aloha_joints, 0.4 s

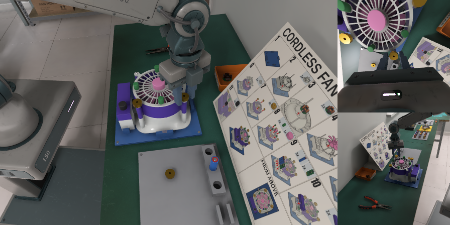R joints 22 32 39 92 -22 64 -107, 586 49 120, 0 -1 -100, 77 63 -1, 31. Torso joints 365. Camera 605 -335 542, -10 61 -78, 99 10 -5
[0.387, 0.550, 0.684, 1.612, -0.386, 1.120, -1.860, 0.28, 0.365]

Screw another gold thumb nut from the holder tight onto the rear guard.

[0.362, 0.543, 0.649, 1.609, -0.367, 1.118, -1.764, 0.01, 0.365]
